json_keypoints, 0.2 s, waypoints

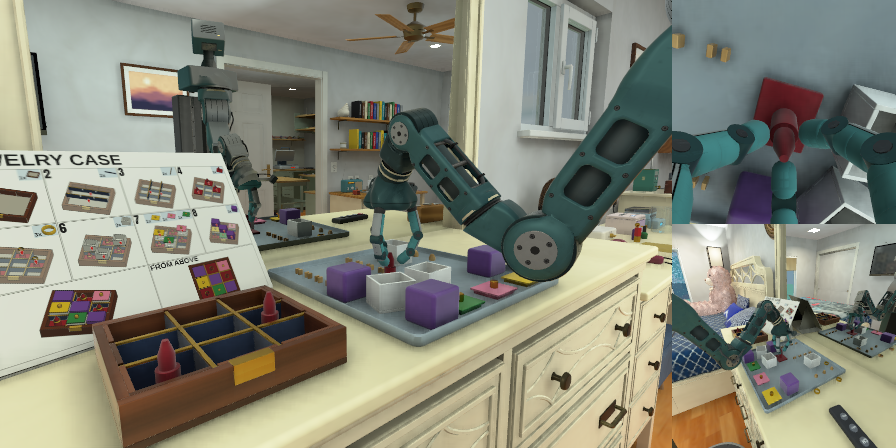R 498 78 62, 0 -1 -100, -97 22 0, 25, tips 0 -21 152, 18 11 153, -19 11 152. Base. Camera -12 586 238, 79 -59 -15, -60 -80 -2
{"arm": {"points": [498.2, 78.8, 182.0, 520.6, 72.8, 62.1, 476.3, 83.0, 62.0], "thumb": [0.0, -20.6, 152.2], "index": [18.2, 10.5, 152.6], "middle": [-18.5, 10.7, 152.1]}, "base": [0.0, 0.0, 0.000]}

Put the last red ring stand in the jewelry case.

{"arm": {"points": [498.2, 78.8, 175.0, 516.2, 73.9, 55.0, 480.7, 82.0, 54.9], "thumb": [0.0, -17.0, 152.2], "index": [13.5, 7.7, 152.6], "middle": [-14.7, 8.8, 152.1]}, "base": [0.1, 0.0, 0.000]}
